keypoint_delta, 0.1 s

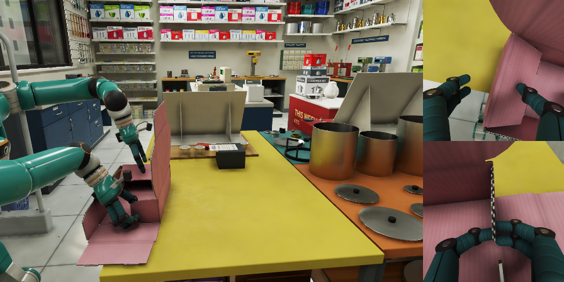R -205 425 664, 60 80 0, -3 2 -100, 0, tips 0 -6 127, 12 10 129, -12 10 126. L -246 356 906, 28 96 5, 27 -3 -96, 80, tips 0 49 145, 12 -48 147, -12 -48 147. Base. Camera 1254, 0 29 96, 100 0 0

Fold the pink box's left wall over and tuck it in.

R499518500496502505496502496t500512492i500490495m500489497 L499506512501493478530498493t500501500i500500500m500500500
